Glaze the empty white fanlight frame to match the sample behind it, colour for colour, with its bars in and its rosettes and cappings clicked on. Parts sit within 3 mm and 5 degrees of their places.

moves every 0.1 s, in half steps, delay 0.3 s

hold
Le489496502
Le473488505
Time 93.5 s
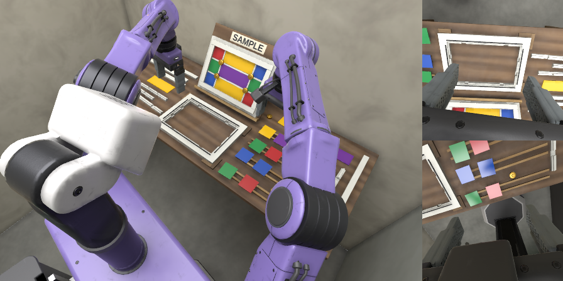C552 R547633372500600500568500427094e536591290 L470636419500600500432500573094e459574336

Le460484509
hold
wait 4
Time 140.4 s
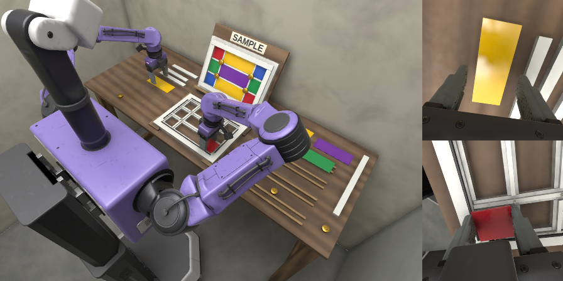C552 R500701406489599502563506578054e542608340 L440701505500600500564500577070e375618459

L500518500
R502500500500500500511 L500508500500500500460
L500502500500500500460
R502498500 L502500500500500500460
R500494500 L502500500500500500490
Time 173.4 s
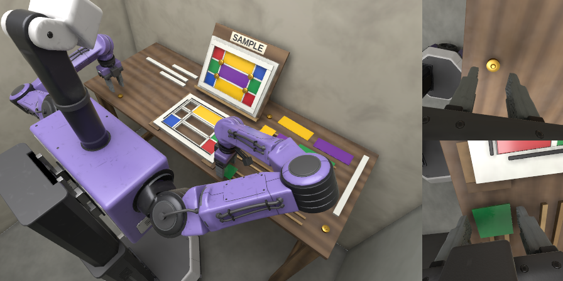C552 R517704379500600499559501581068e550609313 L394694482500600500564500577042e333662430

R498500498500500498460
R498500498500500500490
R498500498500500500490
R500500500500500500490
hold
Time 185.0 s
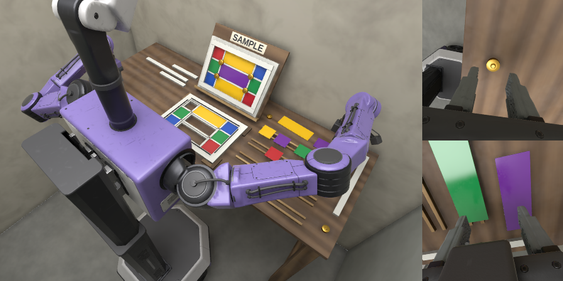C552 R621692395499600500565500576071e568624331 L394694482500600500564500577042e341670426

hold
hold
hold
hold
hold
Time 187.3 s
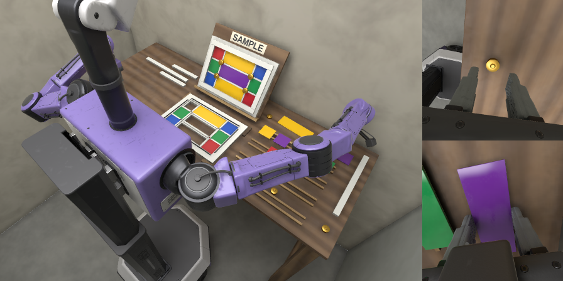C552 R626706402500600500564500577055e567633345 L394694483500600500564500577042e341670426

R500484500
R496464499
R475436503e504464466
R448420509
R410424516502500500500
R378440520
R355462524502500500500
R345480526
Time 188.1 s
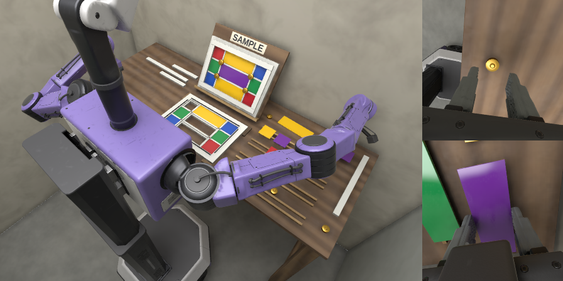C552 R622698402500600500564500577055e567627339 L394694483500600500564500577042e341670426

R338490527502498502500e494468458
R338496527
R338498529504500503500
R338500531
R337500533e490472512
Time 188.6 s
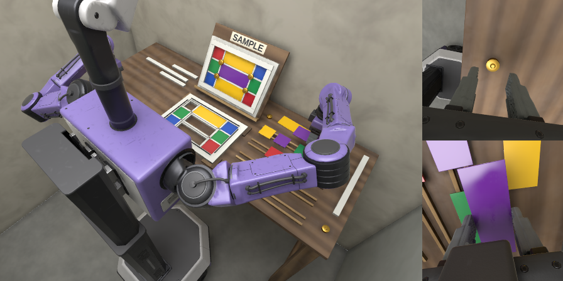C552 R596692407501600501564498577055e566618329 L394694483500600500564500577042e341670426

R337500535502500500500e489472526
R339500535
R340500538502498500500
R342500540
R342500542504500503500e473468570
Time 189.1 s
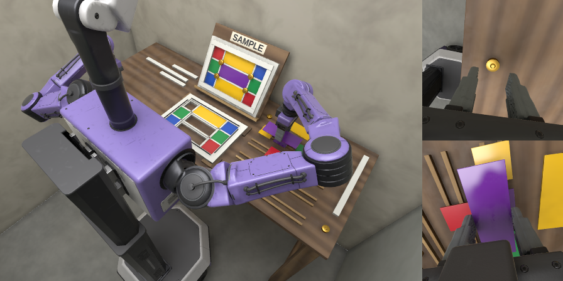C552 R567692412501600503564497577055e565613331 L394694483500600500564500577042e341670426

R343500544e467470579
R343500546e462472584
R343500546504500501500e454472593
R343500548e445474598
R343502548e436478602
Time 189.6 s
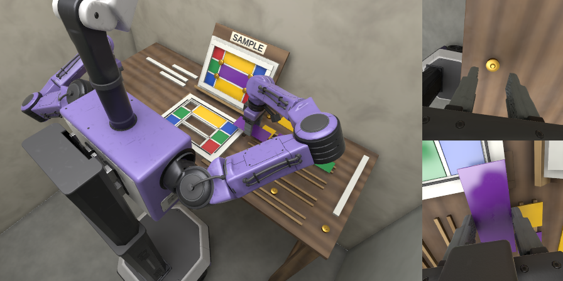C552 R538692420501600504564496577055e559607344 L394694483500600500564500577042e341670426

R345506548e430482601
R349514547504500503500e424490600
R359522545e426498594
R386534536e436508580
R416540527e449516564
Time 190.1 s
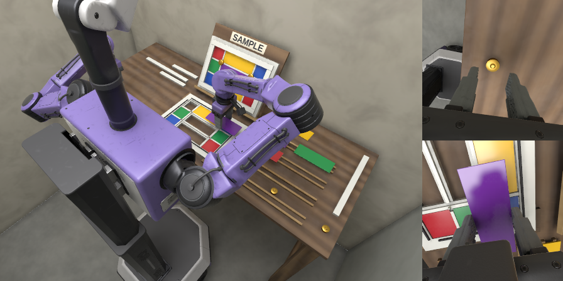C552 R510692429501600506564495577055e548602363 L394694483500600500564500577042e341670426

R448534517502500500500e470516541
Re484510521
hold
hold
hold
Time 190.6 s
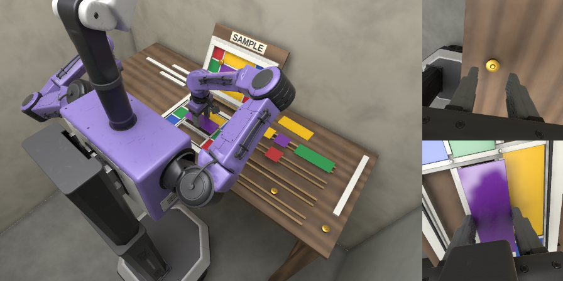C552 R492699435501600507564494577055e539604374 L394694483500600500564500577042e341670426

hold
R500506500
R500514500
R500516500
R500514500
R501508496
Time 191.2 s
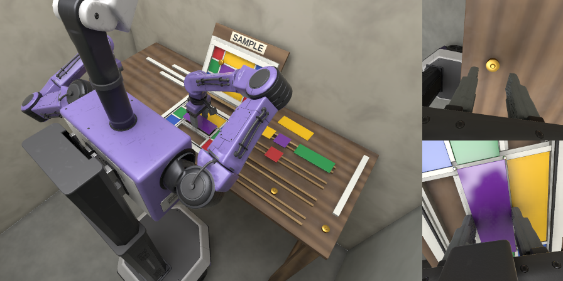C552 R491699435501600507564494577055e538604375 L394694483500600500564500577042e340670426

R499504492
R500502490
hold
hold
R500500498498500500511
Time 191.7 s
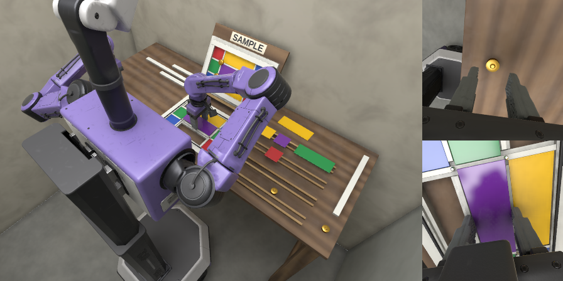C552 R491702434501600507564494577055e538605375 L394694483500600500564500577042e340670426

hold
R500498500
R500494500
R502488500
R506470499
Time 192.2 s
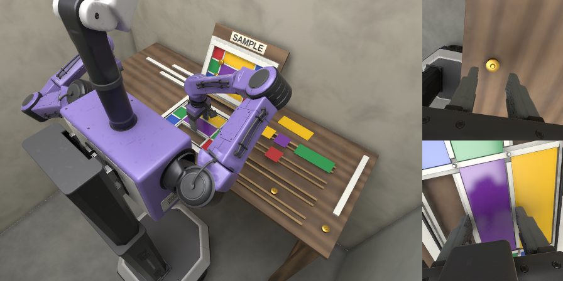C552 R491702434501600506564494577066e538605375 L394694483500600500564500577042e340670426

R517454497
R551450489e535484454
R589456482498500502500e556492437
R622470476498502502500e571504424
R643480474498502502503e572510418
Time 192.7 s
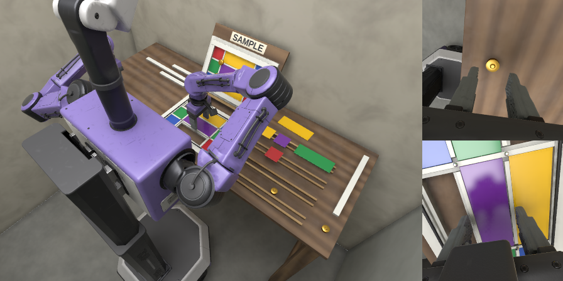C552 R492697434501600507564494577066e539602372 L394694483500600500564500577042e340670426

R650490471498502500500e569516415
R652494469496504499500e562520418
R652496469e555524421
R654498470496504499500e549526424
R656500472e544528429
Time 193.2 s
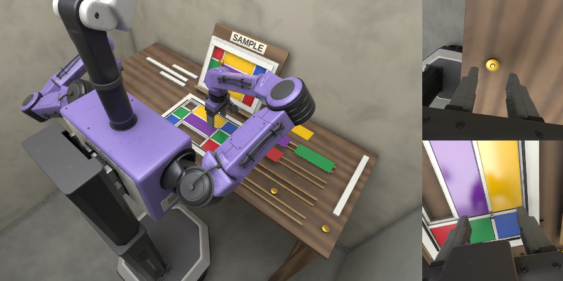C552 R517692429500600506565496576069e552604357 L394694483500600500564500577042e341670426

R656500472496502499500e536530436
R655500474496504499500e531530445
R655502476496504499503e526532456
R656502480e522532468
R655500488496502499500e517532483
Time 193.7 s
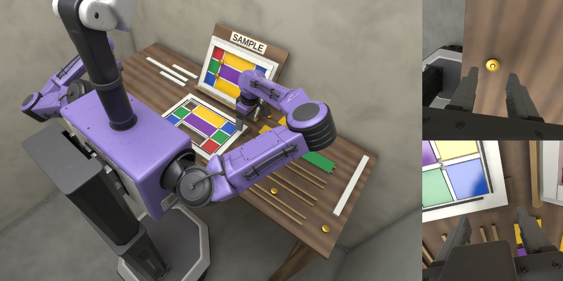C552 R543692424500600504566497575069e561609344 L394694483500600500564500577042e341670426

R655500496496502499500
R653500510496504499500
R642500533
R627500552
R602500562498502498500
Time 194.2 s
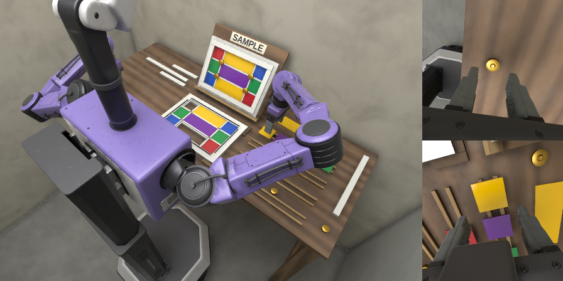C552 R572692422499600501567499574072e564615341 L394694482500600500564500577042e341670426

R577500559
R547500543
hold
hold
R503498505
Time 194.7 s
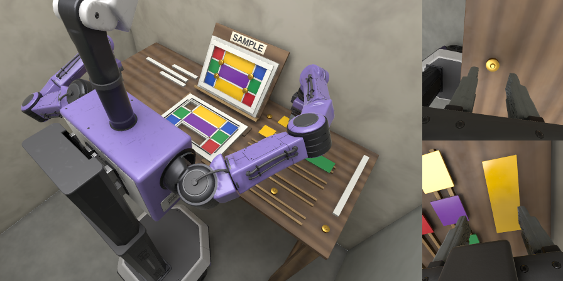C552 R594692431499600499569501573072e561622356 L394694483500600500564500577042e341670426

hold
hold
hold
R500522502
R498544500
R498562500e506532503
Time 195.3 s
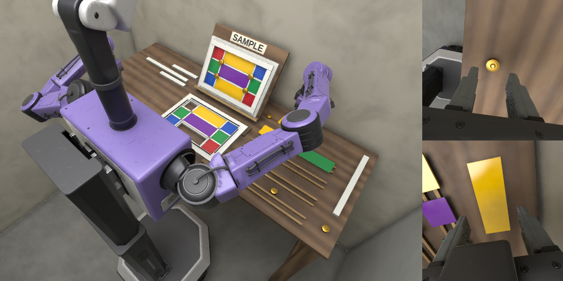C552 R595692433500600500569500573072e560623357 L394694483500600500564500577042e341670426

R498564500502500500497
R498560500
R500550500
R500538500
R500528500
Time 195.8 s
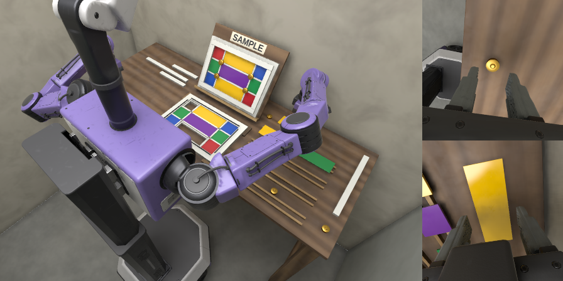C552 R595702433500600500569500573069e561627358 L394694483500600500564500577042e341670426

hold
R500508500500500500460
R500502500500500500460
R498500500500500500460
R498500500500500500490
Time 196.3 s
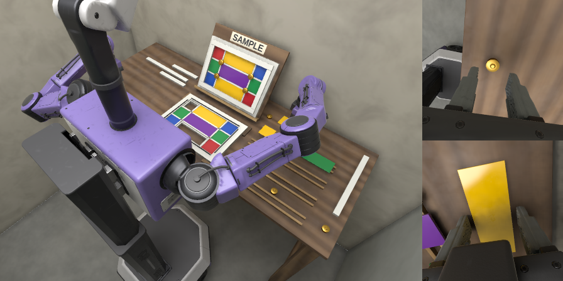C552 R595706433500600501569500573055e561630359 L394694483500600500564500577042e341670426

R498500500500500500490
R500500498500500500490
hold
hold
R500500500
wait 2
R500484500
R496464497
R482438487
R460422472
R432426451500500502500e516436424
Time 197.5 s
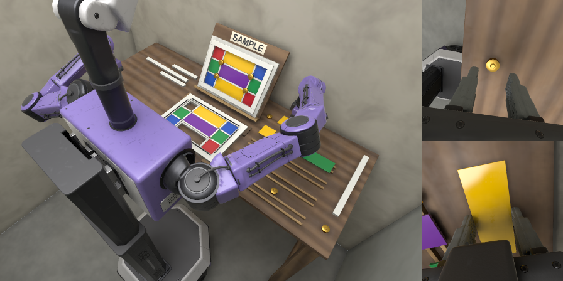C552 R594706433500600500569500573054e561629358 L394694483500600500564500577042e341670426

R407440432e516436403
R387462418497498504500e515448397
R376478412e511458398
R367490416497496506500
R362496423
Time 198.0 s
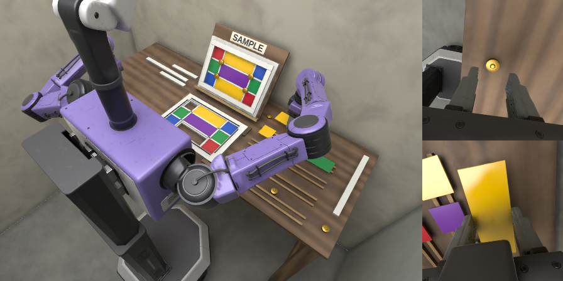C552 R583693424500600501569499573054e564618345 L394694483500600500564500577042e341670426

R357498439
R350500452497498506500
R347500468e491476494
R343500481497496506500
R342500495
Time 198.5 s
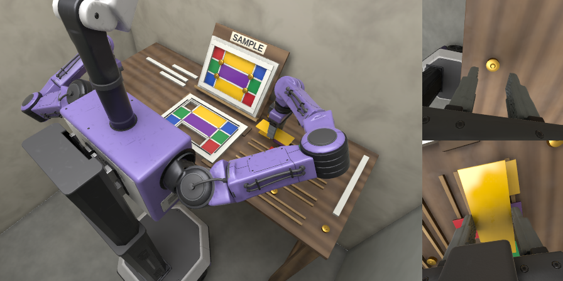C552 R561692412499600500567501574054e564611332 L394694482500600500564500577042e341670426

R342500507499496504500
R342500517
R343500526499498504500e463470589
R346500530499498504500e455476598
R345502534e450482603
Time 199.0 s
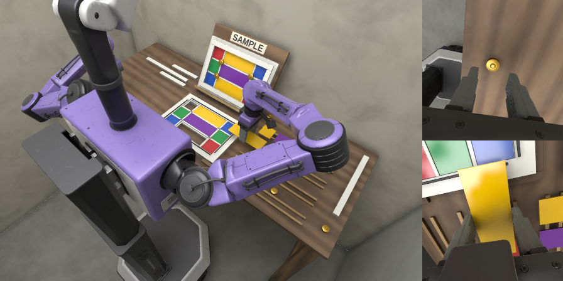C552 R533692410497600499566503575054e560605338 L394694482500600500564500577042e341670426

R346506539499496504500e439484607
R346508539e431488609
R351516537499496506500
R361522535
R387532528
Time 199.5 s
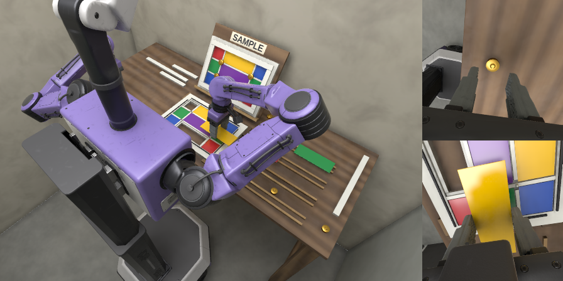C552 R505692416496600498565504576054e550601357 L394694483500600500564500577042e341670426

R415538521
R449532513
hold
R489508504
hold
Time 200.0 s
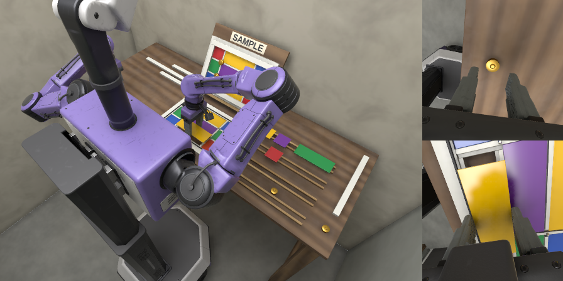C552 R483697421494600497563506577054e539602372 L394694483500600500564500577042e341670426

hold
hold
R500508500
R500514500502500502500
R500518500
R502516500
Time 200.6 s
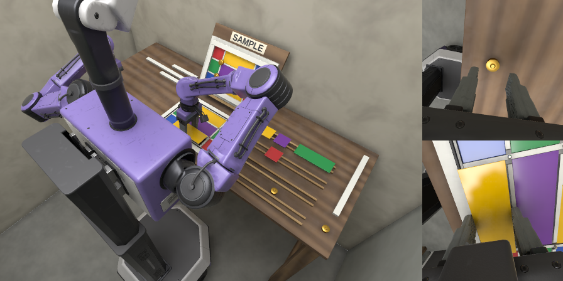C552 R481699422493600498563506577054e538603374 L394694483500600500564500577042e341670426

R506510501
R510504502
R510500502
hold
hold
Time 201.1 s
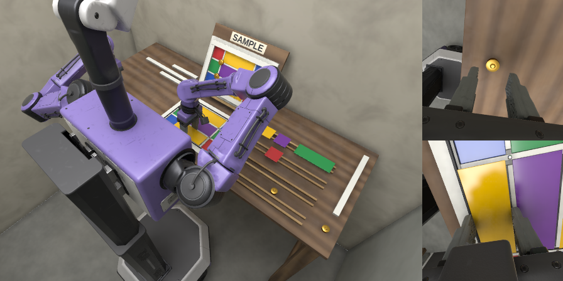C552 R481702422492600498563506577054e538604374 L394694483500600500564500577042e341670426

R502500500500500498511
hold
R502498500
R500494498e504504499
R500488498e507502495
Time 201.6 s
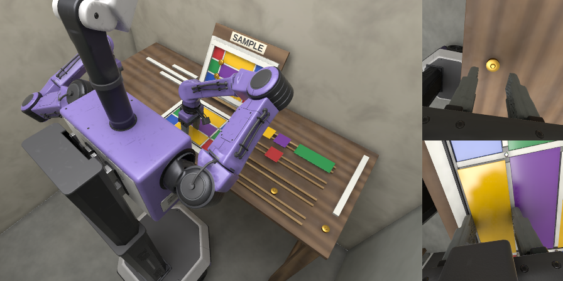C552 R482702422492600498564506577066e539604374 L394694483500600500564500577042e341670426

R505470497
R515454495
R547448486
R584454475500500498500
R616468465e568492409
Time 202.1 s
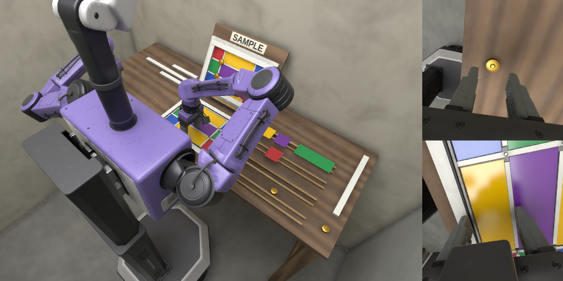C552 R482699422493600499564506577065e540603372 L394694483500600500564500577042e341670426

R638480457501500496503e574504398
R647490454e573514392
R649496452499500496500e567518390
R649500452499500496500e559522391
R649502452499500494500e551526391
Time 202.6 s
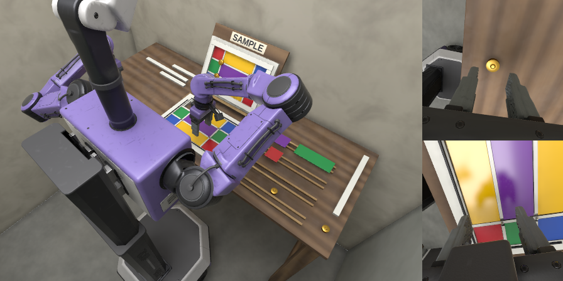C552 R499692417494600499564504577069e551601356 L394694483500600500564500577042e341670426

R651502453e544530392
R651502453e536534395
R652500451499500494503e529536398
R651502453
R647502454499500494500
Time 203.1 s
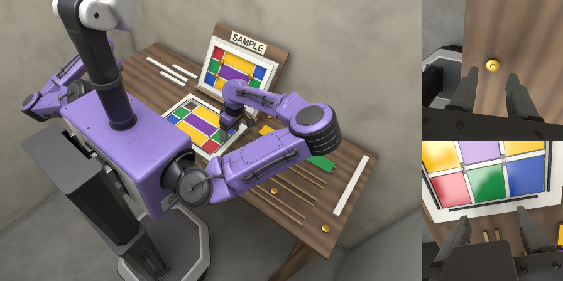C552 R529692408496600500564503577068e561606336 L394694483500600500564500577042e341670426

R640502457
R621502461
R597500469501500496500
R563502479
R535500488
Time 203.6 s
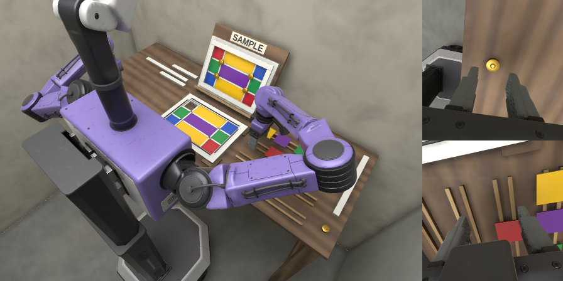C552 R553692401498600500564501577071e564613320 L394694483500600500564500577042e340670426

hold
hold
hold
hold
R502518500
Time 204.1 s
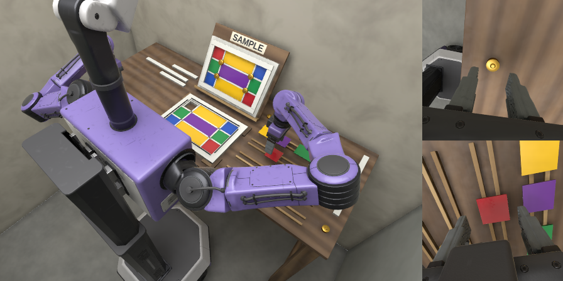C552 R563692398500600500564500577071e564614317 L394694483500600500564500577042e340670426

R502536500e506514509
R502552500e510522514
R500554500498498500497e510522514
R500550500
R500542500
R500532500500500498500
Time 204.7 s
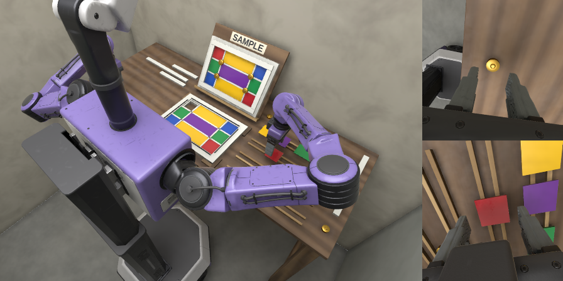C552 R563697398500600500564500577071e565616318 L394694483500600500564500577042e341670426

R500522500
R500514500
R500508500500500500460
R498502500500500500460
R498500498500500500460
